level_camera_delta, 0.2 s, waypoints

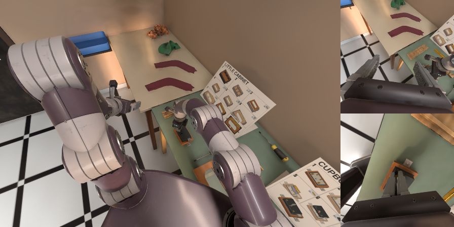R 54 810 475, 0 100 0, 45 0 89, 8. L -200 551 473, 17 66 73, 96 5 -27, 94. Base. Camera 862, 0 81 59, 100 0 0

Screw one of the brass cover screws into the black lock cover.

R499499500500551500514 L500500500 B500500500
